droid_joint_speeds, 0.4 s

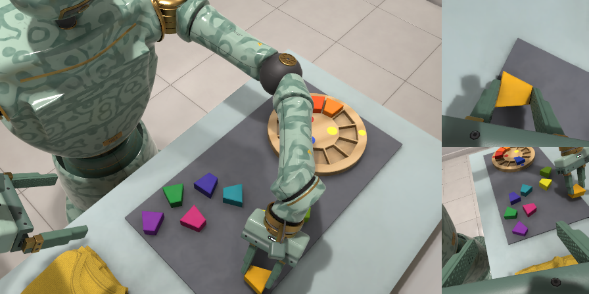R joints 72 54 -12 124 -100 112 -57, 445 -187 1012, 8 77 -63, 100 -6 5, 110. L joints 100 19 -76 66 115 -80 -5, 698 29 823, 17 -50 -85, -95 -32 0, 43. Torso joints 140. Base. Camera 825 -171 1600, -43 36 -83, 64 77 0

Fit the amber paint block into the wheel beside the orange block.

[0.00, 0.00, 0.00, 0.00, 0.00, 0.00, 0.00, 0.00, 0.17, 0.58, -0.03, 0.74, -0.06, -0.04, 0.71, 0.68, 0.000, 0.000, 0.000, 0.000]
